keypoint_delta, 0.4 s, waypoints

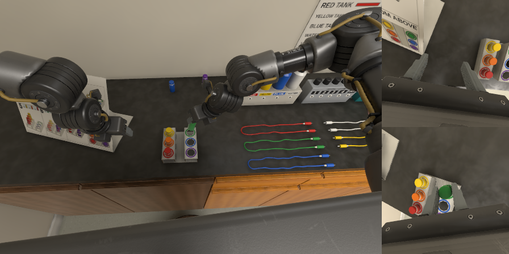R 11 534 394, -43 86 28, 82 24 51, 26. L -249 496 309, 1 94 34, 100 0 -3, 70. Base. Head -7 56. Camera 643, 0 83 56, 100 0 0

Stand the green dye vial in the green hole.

R497509492506503502486498491 L500500500 B500500500
